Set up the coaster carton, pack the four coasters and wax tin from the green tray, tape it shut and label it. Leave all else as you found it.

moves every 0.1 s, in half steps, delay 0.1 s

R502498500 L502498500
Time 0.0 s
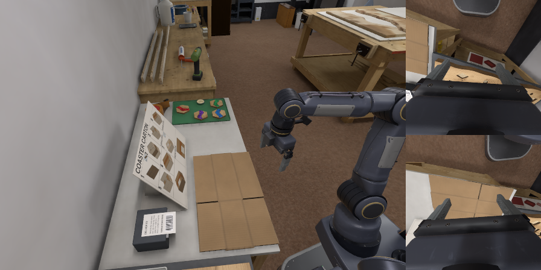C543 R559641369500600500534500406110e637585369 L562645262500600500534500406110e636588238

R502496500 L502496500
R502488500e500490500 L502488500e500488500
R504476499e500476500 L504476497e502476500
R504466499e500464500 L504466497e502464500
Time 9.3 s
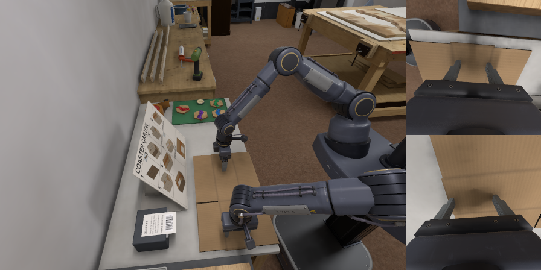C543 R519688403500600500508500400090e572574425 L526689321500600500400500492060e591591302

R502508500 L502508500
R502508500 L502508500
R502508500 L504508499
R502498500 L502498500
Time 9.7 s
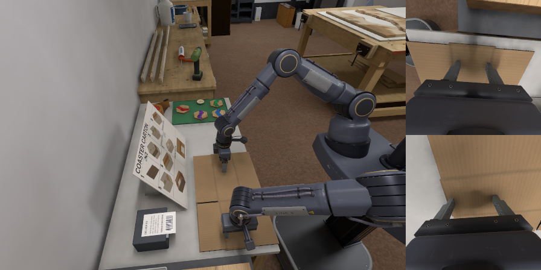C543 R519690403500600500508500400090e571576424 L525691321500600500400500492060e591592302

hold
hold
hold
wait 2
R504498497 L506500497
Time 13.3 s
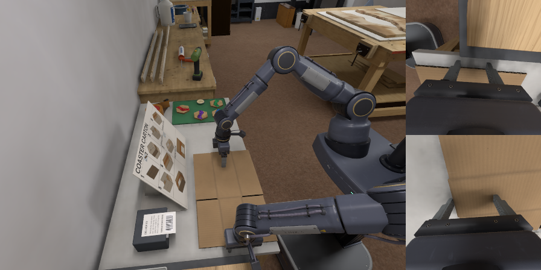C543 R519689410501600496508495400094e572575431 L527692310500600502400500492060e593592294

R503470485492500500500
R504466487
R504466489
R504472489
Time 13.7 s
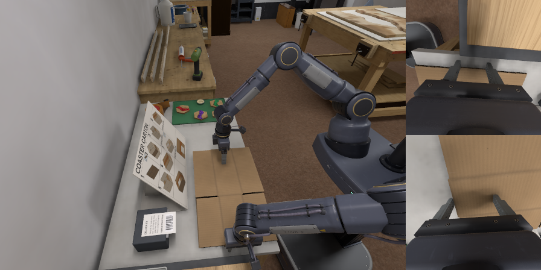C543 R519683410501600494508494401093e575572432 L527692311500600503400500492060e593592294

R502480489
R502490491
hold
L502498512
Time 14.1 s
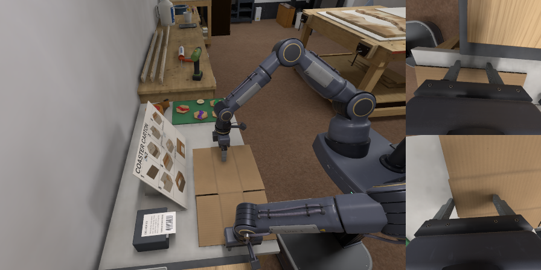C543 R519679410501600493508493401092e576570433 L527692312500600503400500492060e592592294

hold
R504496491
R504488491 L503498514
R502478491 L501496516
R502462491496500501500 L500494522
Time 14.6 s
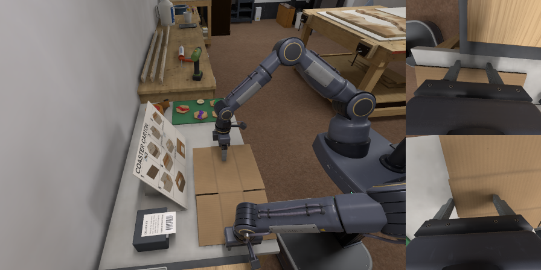C543 R519677411501600493508493401092e576569433 L527692312500600504400500492060e592592295

R502448491 L499494529
R503436493494498499500 L499492539
R503430495 L499492551
R503430495494500499500 L498492565506500501500
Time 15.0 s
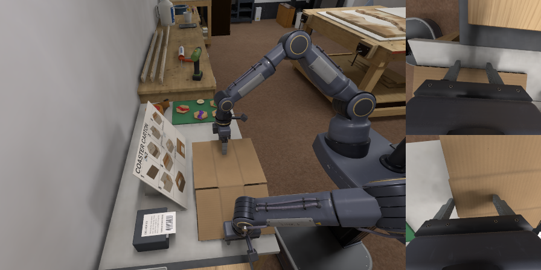C543 R519666411501600491508491401092e580564434 L527692318500600504400500492060e592592297

R503430495 L496492576512500500500
R503436493494500499500 L494492589527500501500
R503446495492500500500 L495492594542500504500
R503460495 L494490597548500505500
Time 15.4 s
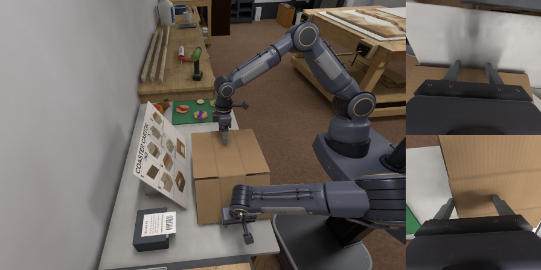C543 R519652411501599489508489401092e586559435 L525691333499599516400501492060e590594301

R503472495 L493490595546500506500
R504484487 L495490580543500504500
R505496475502500500500 L497486562542500504500
R506506458506500501500 L500476522535500504500
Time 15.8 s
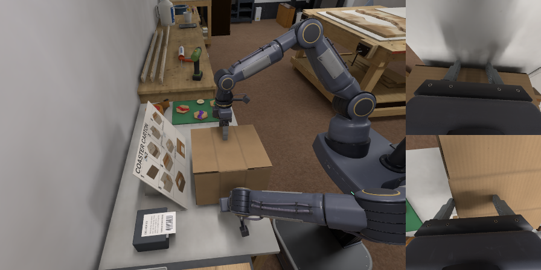C543 R519646410501599488508488401091e588556436 L524689351497588547400500492060e590601296

R508512446510500500500 L503460483529500503500
R508518448512500500500 L504434448517500503500
R508518448510500500500 L508418423
R508520454506500501500e483512473 L511410417
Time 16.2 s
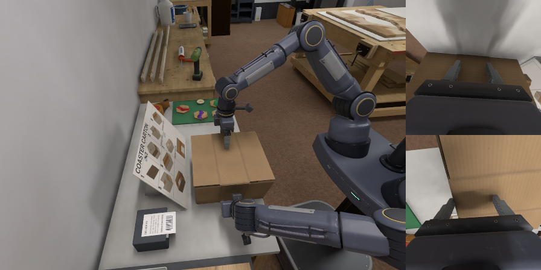C543 R519648399501600495508495400091e586556429 L524679346495579561400500492060e594602285

R508522456504500501500e483514477 L510408415
R508524458 L509410417
R507526462 L508414421
R505520475 L508436444
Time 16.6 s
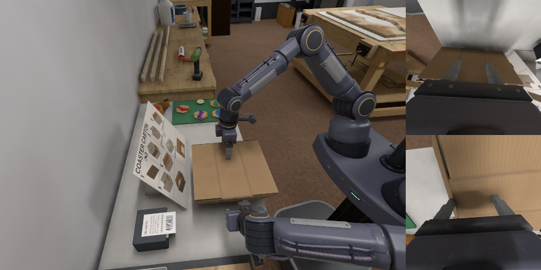C543 R520652388500600498508498400091e584558423 L526659327495579561400499492060e601591275

R506516487 L510458468500500502500
R504516487 L523474506501502518500
R505518485502500500500 L541482535502502534500
R505516483 L554484551502502544500
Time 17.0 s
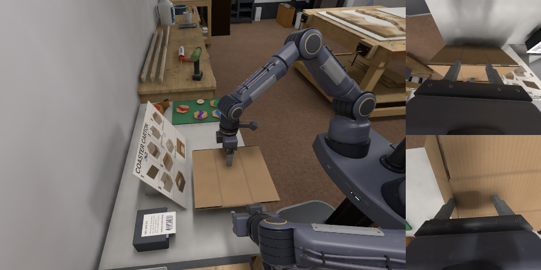C543 R521655384500600498508498400090e582559420 L529651323488578562401490493060e608584270

R504512487 L564484561502502553500
R503506493 L570482570503502558500
R501498504 L577480575504502562500
R501488516 L578478579504502564500
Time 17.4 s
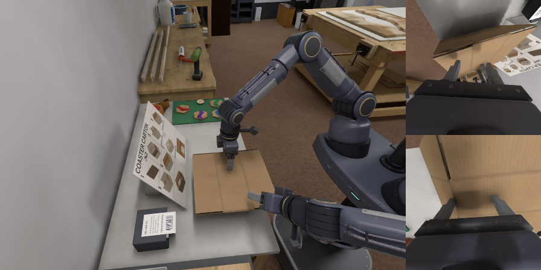C543 R521657381500600499508499400091e581561418 L543647337459566564413452493060e623574260

R498478535 L575480584502502567500
R496472545 L570482589500500567495
R496472554500500500500 L558486591498498567500e429526542
R496474556498500500500 L541494590496496566490e395560560
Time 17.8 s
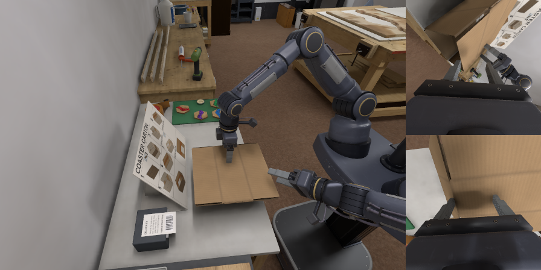C543 R521652389500600498508498400091e583559421 L559643355434538565446416494060e625572260

R496480556 L517506590492490565500e370590590
R497482558500500500500 L501514591487486561500e371608616
R497488558 L497514570489486547500
R498492555500500500500 L498510545493490530500
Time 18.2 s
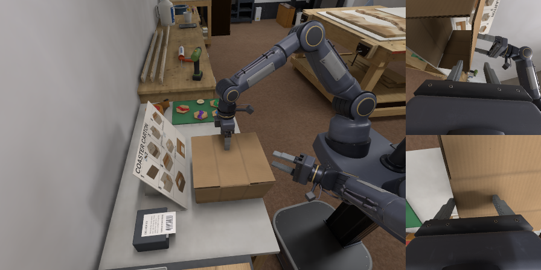C543 R519648401500600497508497400091e586556428 L562646375419508558489401498050e600590278

R498494543500500500500 L498504521497494515500
R499496529 L499500506499498506500
R502498512
hold
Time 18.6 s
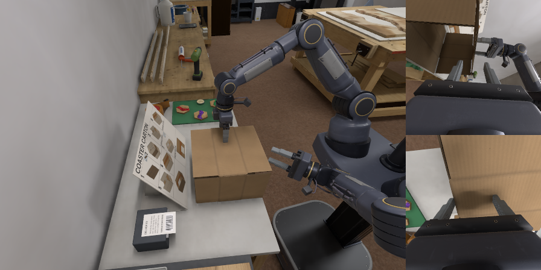C543 R519647409501600496508496400091e587556432 L562647379416500555500400501050e593597288

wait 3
R502500498
L504498497
hold
L502500498
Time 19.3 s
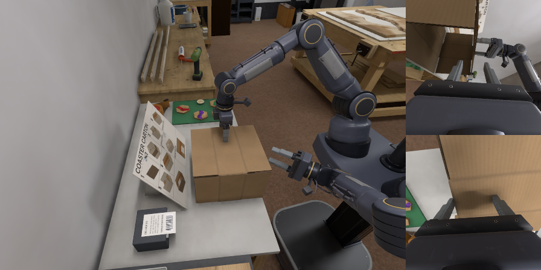C543 R519647409501600496508496400091e587556432 L562646379417500555500400500050e593597288

hold
hold
L491498504500500500495
L478498510500500500485
L463498519
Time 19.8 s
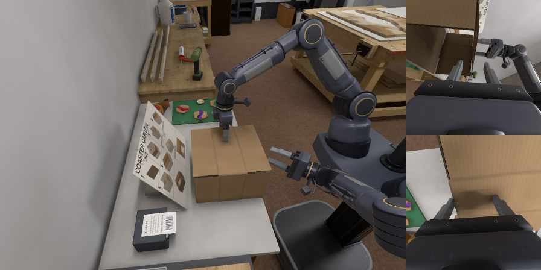C543 R519647409501600496508496400091e587556432 L560647379417500555500400500050e593597288

L452498525502500500480
L450498528e494504520
L456498527e494506520
L469498520e495504515
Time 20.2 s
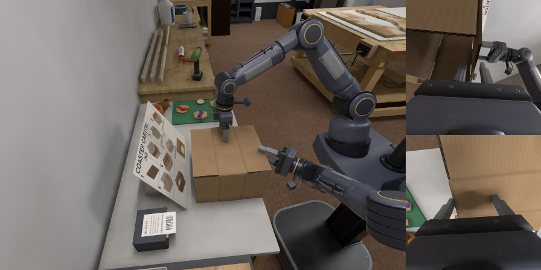C543 R519647409501600496508496400091e587556432 L550647385416500555500400499030e592597292

L482498514e497502507
L493500505
hold
hold
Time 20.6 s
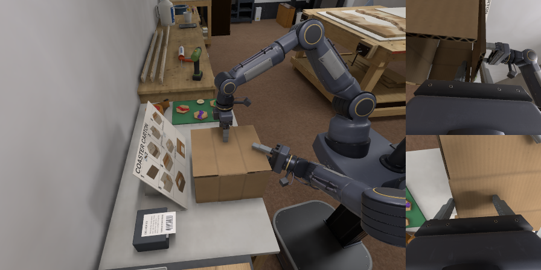C543 R519647409501600496508496400091e587556432 L546647388417500555500400500030e591598294

L502498498500500500470
hold
hold
hold
hold
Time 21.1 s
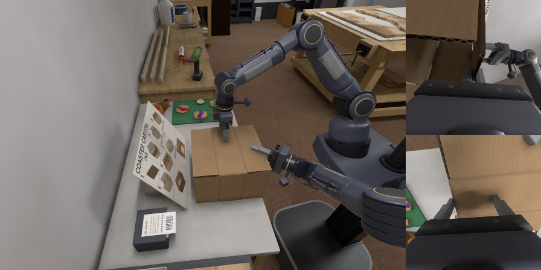C543 R519647409501600496508496400091e587556432 L545646387417500555500400500003e591598294

hold
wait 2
R503482506 L504498499
R501462514 L504496499498498500500
R500432533 L500482498499498496500
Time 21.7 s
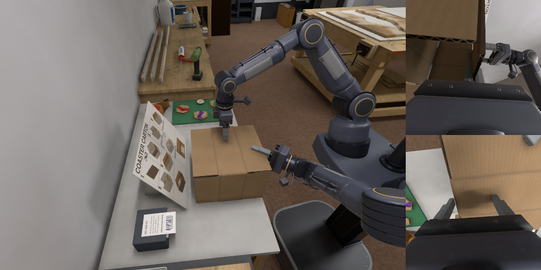C543 R519644410501600496508496400091e588556433 L546646388416500555500400500003e591598294

R499412549 L494462499502498489500
R499406561500498500500 L482434503503492481500
R501408571500494500495 L473412507505482473500e529404515
R512416575498482500500 L467408510508472466500e533406533
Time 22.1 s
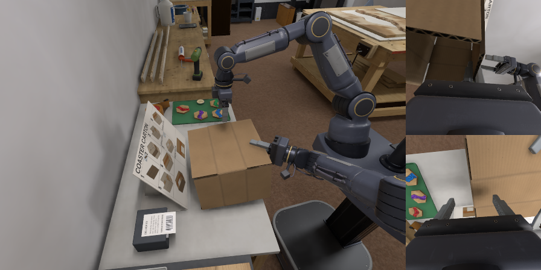C543 R518626422500600496509496401091e593552436 L542636388414510550488401498003e594588294

R526422572494466499489 L461412509509464464500e532414543
R540438562492452500500 L460426505514462465500
R548452552492440500488 L459434498518462464500
R553466541492436500500 L459446489520462464500
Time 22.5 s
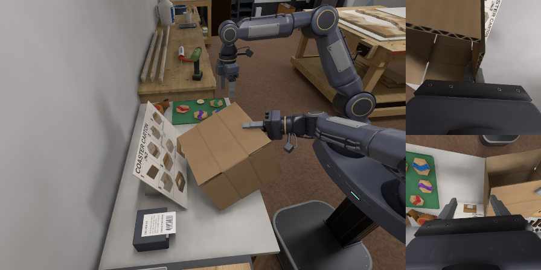C543 R524611437502600492537492408073e600548442 L533619390409532528463409483003e601569303

R555474534492436500495 L461454485522462465500e505488526
R555478532492436500500 L461466479524464467500
R557478530492436500495 L462474473527464469500
R554480528492438500500 L467486467527464472500
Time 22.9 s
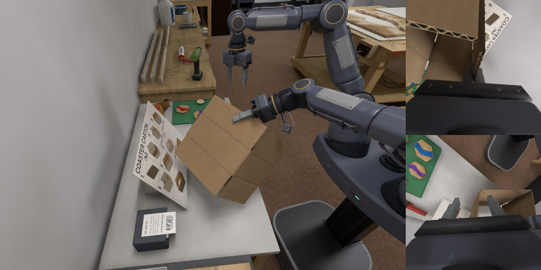C543 R535606445507599487576486436061e609545447 L524610387416553511448426457003e603565308

R557480530492434500495 L473492462530462474500
R554480528492436500500 L478500459532464478500
R554482528492440500495 L481506455534462477500
R543486520494454499500 L487514454535462479500
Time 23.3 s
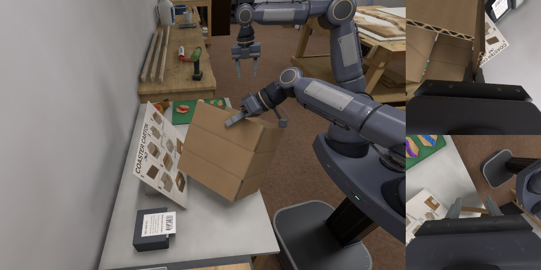C543 R547602452514598486597483480051e616543449 L518609379426567503452451427003e601567310

R527490513496470499500 L493518454535462483500
R513494506498486498500 L500526455536462487500
L508530456535460489500
L517534460533456492500e497514472
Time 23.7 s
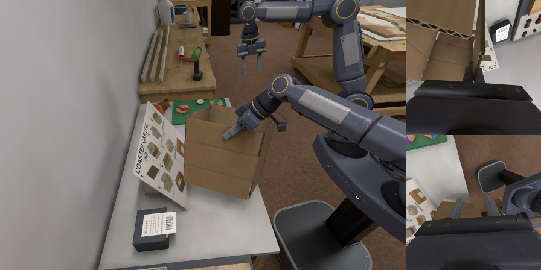C543 R552600455517597486598483500051e619542449 L516615369435576502473479406003e600570305

L522538467528454495500
R504498499 L524544477520460496500
L520546488514470497500
L513544493508484499500
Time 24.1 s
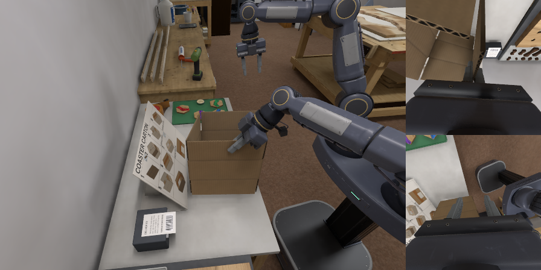C543 R552600455517597486598482499051e619542449 L520624363438578496503497400003e600572300

L507538497502494500500
L506526497
L504516499502500500500
L504508499
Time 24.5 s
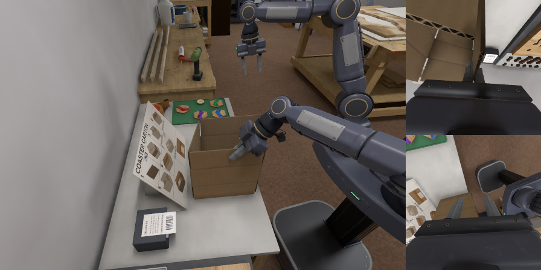C543 R552600455517597486598482499051e619542449 L521632362438579494508499400003e599574300

hold
hold
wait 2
B500499500
L506500497 B500498501
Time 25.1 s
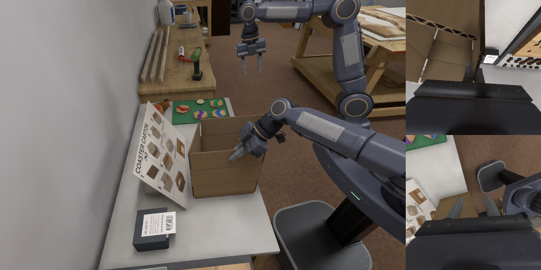C543 R552600455517597486598482499051e619542449 L521632363438579495508500400003e598575300

L506500497 B501497502
L505498495500502498500 B501496502
L505498493 B501496502
L509498494 B501495502
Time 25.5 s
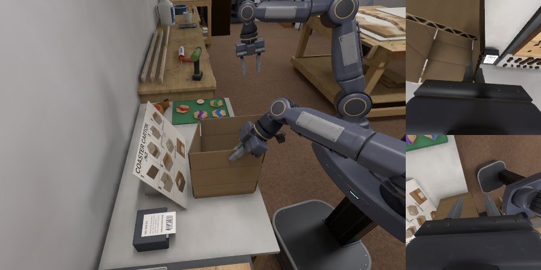C543 R551600455517597486598482500051e618542450 L521632363439579495508500400003e598574300

R504498497 L511498492 B502494503
L511498492500502498500 B502492503
L509498492 B502492504
L511500494500502500500 B502491504
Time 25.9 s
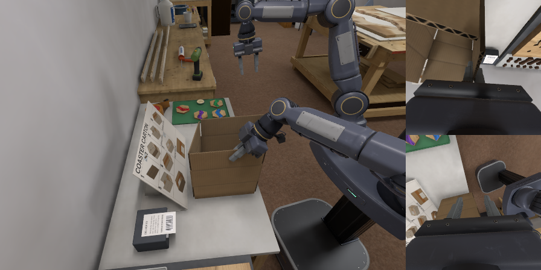C543 R548600457517597486598482501051e616542452 L521632362439579495508500400003e598574300

L512500490 B502490504
L512498490 B502490505
L512498490500502498500 B503489506
L514498489500504498500 B503488505
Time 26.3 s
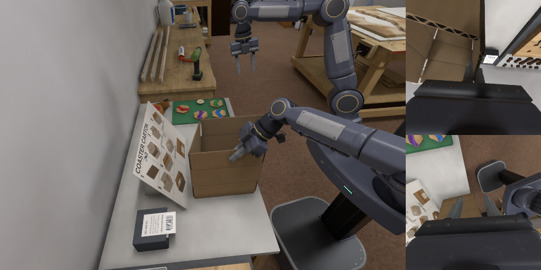C543 R545600459518597486598482502051e613542455 L521632363439579494509500400003e599573301

L514498487 B503487505
L516498489500502500500 B503487506
L514498489 B503487507
L514498487502504500500 B504486507
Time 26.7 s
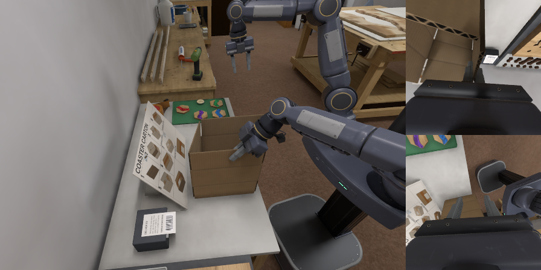C543 R541600462518597487598482504051e609542459 L521632363439579494508499400003e599572301

L515498485 B504485507
L516500487500502500500 B503485507
L518498486 B503485507
L517498484500504498500 B504485507
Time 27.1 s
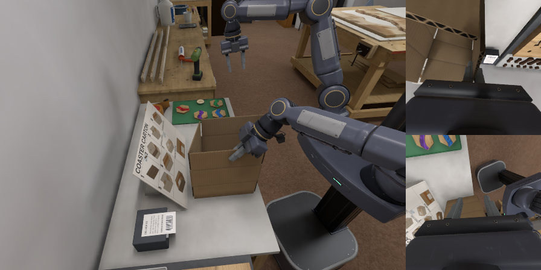C543 R536600465518597487598482506051e604542464 L521633363438579495509500400003e600570302

L515498485 B504484507
L517500484500502500500 B504483508
L518498486500502500500e510502480 B504483508
L518498486500504500500 B504484507
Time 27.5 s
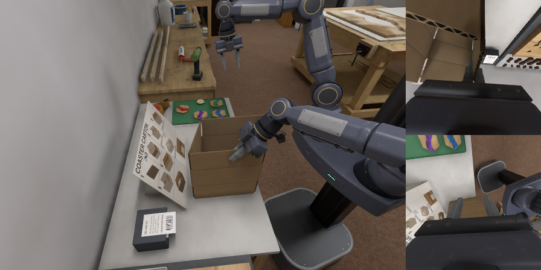C543 R530600468519597488598482508051e598542468 L521632363439579495508500400003e601569303

L517500484 B504484507
L519498484500504498500 B504483508
L517498484 B504483508
L518498486500502500500 B504483508
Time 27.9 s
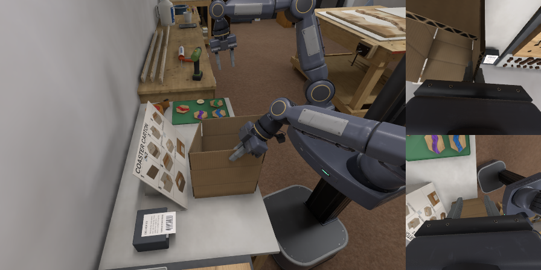C543 R524600471519597488598482510051e593542473 L521632363439579495508500400003e602569304

L518498486500502500500 B504484508
L517498484500504500500 B504484508
L517498484 B504484507
L516498487500502500500 B504484507
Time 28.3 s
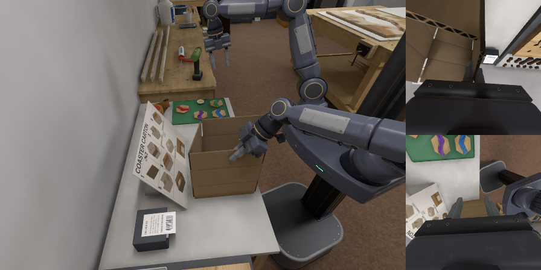C543 R518600474519597488598482513051e587542478 L521632362439579495508500400003e604567306

L516498487500504500500 B504484507
L516500487 B504485507
L516500487500502500500 B504486507
L516498487500502500500 B503486507
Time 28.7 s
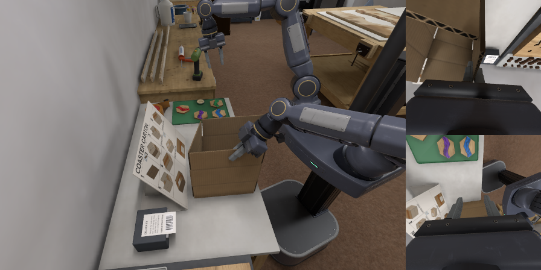C543 R513600477519597489597482515051e581542482 L521632363438579495508500400003e606566308

L516498487500502500500 B503487506
L514498489 B503488506
L512498490500502500500 B503488506
L514498489 B503488506
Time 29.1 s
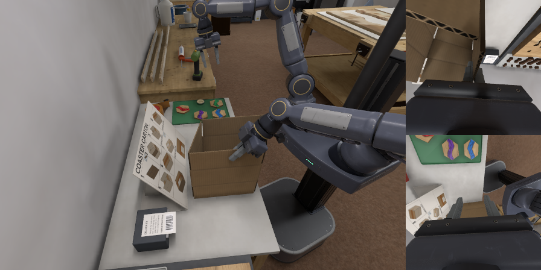C543 R508600479520597489597482517051e576542485 L521632363438579495509500400003e608565310

L513498492500502500500 B503489505
L511498492 B502490504
L510498490500502500500 B502490504
L513498492 B502491504
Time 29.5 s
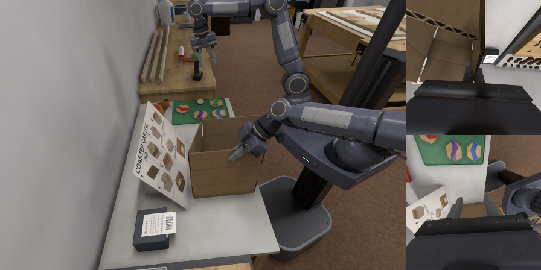C543 R504600481520597490597482518051e572542488 L520632363438579494509500400003e609564312

L509498494500502500500 B502492504
L509500492 B502493504
L509500494 B502494503
L507498495 B501495502
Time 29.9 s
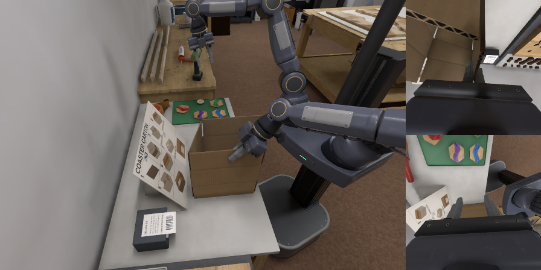C543 R501600482520597490597482519051e568542490 L520633363439579494509500400003e611564314

L507498497500502500500 B501495502
L506498497 B501496502
L506498497 B501497501
Le499508494
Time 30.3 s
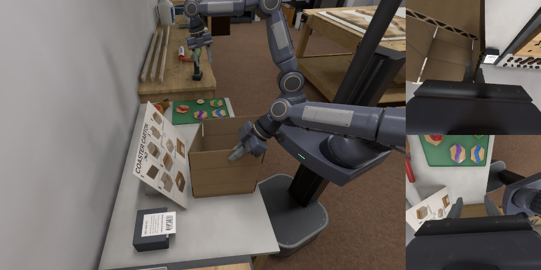C543 R499600483520597490596482520051e567542492 L520632363438579495508500400003e611564315

hold
hold
hold
hold
R502502479500502502500
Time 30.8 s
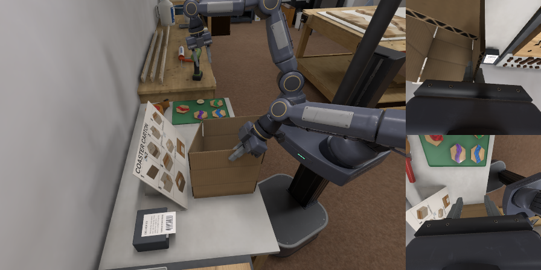C543 R499600483520597490596482520051e566542492 L520632363438579495508500400003e611564314

R499504453500506502500
R497508419503512504500
R494514393503516507500
R493516377503518507500
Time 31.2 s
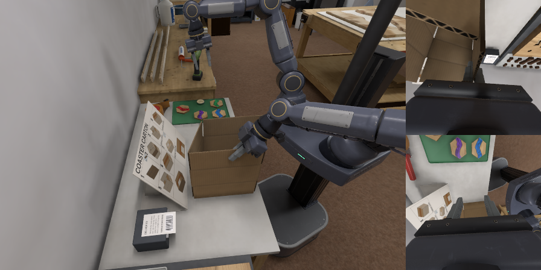C543 R498601473518598490598484515051e566542490 L520632363438579495508500400003e611564314

R493514377501518508500
R493516377501518508500
R493514379501518508495
R494514381501516506500
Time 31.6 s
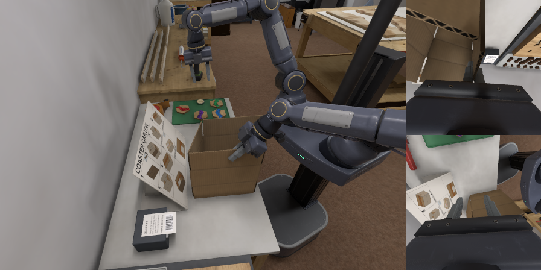C543 R496605446511599490599489501051e561542485 L520632363438579495508500400003e611564314

R493516379501516506500
R494514381501518508500
R494514381503518507500
R493516379503518507500
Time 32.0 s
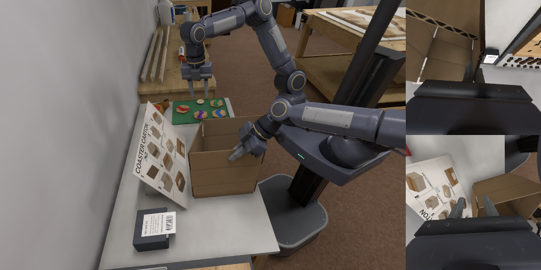C543 R494609420505599491599494488046e552545474 L520632363438579495508500400003e611564314

R492520383501518508495
R496534405501514506500
R498552435501510504495
R498564468
